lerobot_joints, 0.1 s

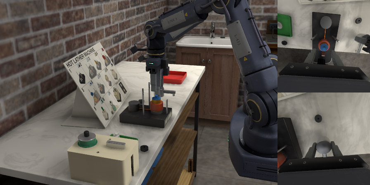R joints -14 38 -13 90 -15 55 13, 513 -188 69, 0 0 -100, 0 -100 0, 47. L joints -52 43 -32 82 3 68 23, 472 -4 154, 0 0 -100, -1 -100 0, 52. Torso joints 511. Base. Camera 132 1123 555, 32 -88 -34, -94 -34 -3
{"right_j1.pos": -14.4, "right_j2.pos": 37.8, "right_j3.pos": -12.6, "right_j4.pos": 89.9, "right_j5.pos": -15.2, "right_j6.pos": 55.4, "right_j7.pos": 13.5, "right_grip.pos": 43, "left_j1.pos": -51.6, "left_j2.pos": 43.4, "left_j3.pos": -31.9, "left_j4.pos": 82.3, "left_j5.pos": 3.4, "left_j6.pos": 67.8, "left_j7.pos": 23.5, "left_grip.pos": 47, "t1.pos": 510.9, "forward.pos": 0.0, "left.pos": 0.0, "turn_left.pos": 0.0}

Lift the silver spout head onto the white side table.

{"right_j1.pos": -13.2, "right_j2.pos": 40.9, "right_j3.pos": -12.8, "right_j4.pos": 91.5, "right_j5.pos": -15.5, "right_j6.pos": 50.3, "right_j7.pos": 13.8, "right_grip.pos": 34, "left_j1.pos": -51.6, "left_j2.pos": 43.4, "left_j3.pos": -31.7, "left_j4.pos": 82.2, "left_j5.pos": 3.5, "left_j6.pos": 67.7, "left_j7.pos": 23.6, "left_grip.pos": 47, "t1.pos": 511.0, "forward.pos": 0.1, "left.pos": 0.0, "turn_left.pos": 0.0}
